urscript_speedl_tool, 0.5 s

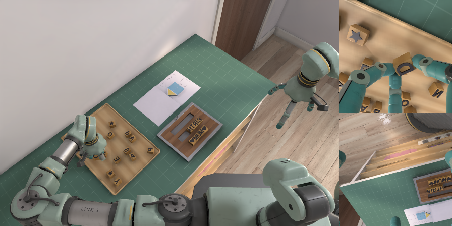R 421 739 498, 0 100 0, -100 0 1, 142, tips 0 -82 147, 71 41 147, -71 41 147. L -281 977 420, -1 100 1, -99 0 -17, 19, tips 0 35 147, 7 -5 147, -8 -5 147. Base. Camera 1046, 1 84 54, 100 -1 0

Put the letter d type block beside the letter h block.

speedl(in_tool([-0.001, 0.000, 0.000, 0.00, 0.00, 0.00]), a=5) # right
rq_move(0) # right
set_thumb([0.000, 0.000, 0.000]) # right
set_index([0.000, 0.000, 0.000]) # right
set_middle([0.000, 0.000, 0.000]) # right
speedl(in_tool([-0.048, -0.279, -0.004, -0.07, -0.05, 0.65]), a=5) # left
rq_move(248) # left
set_thumb([0.000, 0.000, 0.000]) # left
set_index([0.000, 0.000, 0.000]) # left
set_middle([0.000, 0.000, 0.000]) # left
set_base([0.000, 0.000, 0.000])
